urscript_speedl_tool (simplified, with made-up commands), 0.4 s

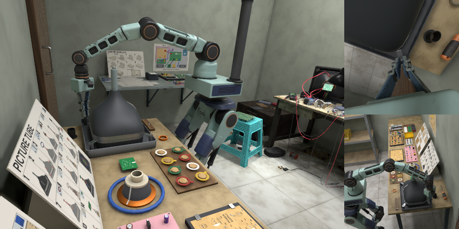R -430 408 1074, 0 100 0, -46 0 -89, 9. Base. Camera 480, 2 34 94, 100 -6 0

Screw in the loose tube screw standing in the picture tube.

speedl(in_tool([0.001, 0.000, 0.000, 0.00, 0.01, 2.06]), a=5)
rq_move(245)
set_base([0.000, 0.000, 0.000])
